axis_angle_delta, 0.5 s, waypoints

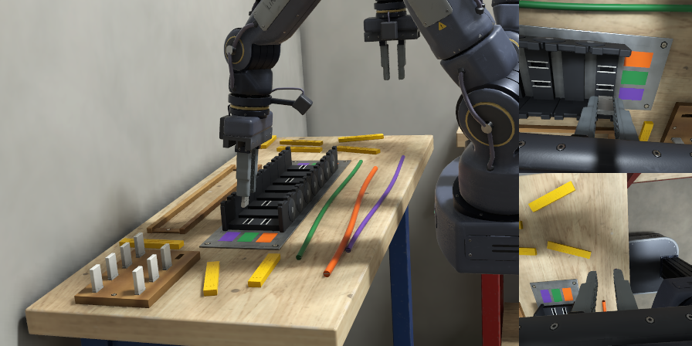R 298 -361 171, 0 0 -100, -100 2 0, 20. L 469 162 72, 12 6 -99, 1 100 6, 19. Base. Camera 42 1360 421, 31 -92 -25, -95 -30 -8

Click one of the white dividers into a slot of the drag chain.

right position: -0.1 0.0 0.0
left position: 0.0 0.1 -0.9; rotation: -0.47 -0.88 0.05 0.4; gripper: 0.0
base: 0.0 0.0 0.0
